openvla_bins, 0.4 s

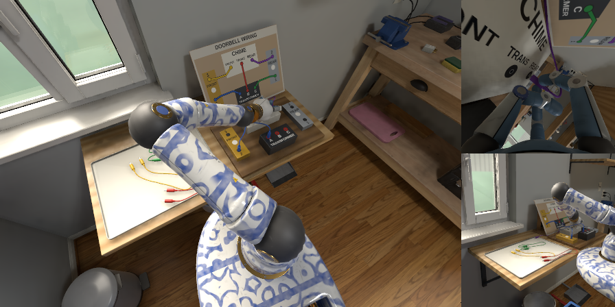R 173 -197 866, 53 -29 80, 34 -78 -52, 18, tips 0 28 102, 11 4 138, -11 3 138. Base. Camera 1540, 0 -55 -84

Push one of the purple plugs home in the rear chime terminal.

128 128 127 128 128 128 49 128 128 127 145 135 133 112 135 133 128 128 128
